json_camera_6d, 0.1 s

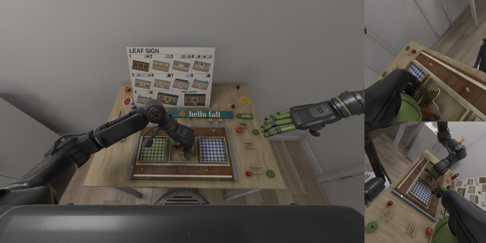R 359 48 465, 0 56 83, -100 -1 1, 96, tips 15 -36 106, 21 130 107, 4 131 108, -12 131 104, -30 124 85. L 7 119 583, 1 58 81, -94 -27 21, 30, tips 15 -14 124, 15 -73 125, 6 -45 63, -10 -43 56, -22 -41 51. Base. Head 0 56. Camera 1407, 0 -56 -83
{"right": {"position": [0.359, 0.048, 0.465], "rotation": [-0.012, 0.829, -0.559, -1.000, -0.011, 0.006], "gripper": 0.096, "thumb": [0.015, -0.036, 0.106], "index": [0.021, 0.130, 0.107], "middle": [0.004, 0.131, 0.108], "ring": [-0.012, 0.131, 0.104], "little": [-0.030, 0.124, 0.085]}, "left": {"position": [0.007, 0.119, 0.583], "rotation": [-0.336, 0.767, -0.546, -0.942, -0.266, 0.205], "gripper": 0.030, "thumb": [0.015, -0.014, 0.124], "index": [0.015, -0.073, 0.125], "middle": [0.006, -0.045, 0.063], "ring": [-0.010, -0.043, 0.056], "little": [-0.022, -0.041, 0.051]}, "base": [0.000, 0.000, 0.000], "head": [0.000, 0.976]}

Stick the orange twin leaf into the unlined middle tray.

{"right": {"position": [0.360, 0.049, 0.465], "rotation": [-0.012, 0.830, -0.558, -1.000, -0.011, 0.006], "gripper": 0.096, "thumb": [0.015, -0.037, 0.106], "index": [0.021, 0.129, 0.108], "middle": [0.004, 0.130, 0.109], "ring": [-0.012, 0.130, 0.104], "little": [-0.030, 0.124, 0.084]}, "left": {"position": [0.006, 0.125, 0.592], "rotation": [-0.337, 0.766, -0.548, -0.942, -0.267, 0.205], "gripper": 0.015, "thumb": [0.016, -0.020, 0.124], "index": [0.016, -0.067, 0.124], "middle": [0.006, -0.045, 0.063], "ring": [-0.010, -0.043, 0.056], "little": [-0.021, -0.041, 0.052]}, "base": [0.000, 0.000, 0.000], "head": [0.002, 0.977]}
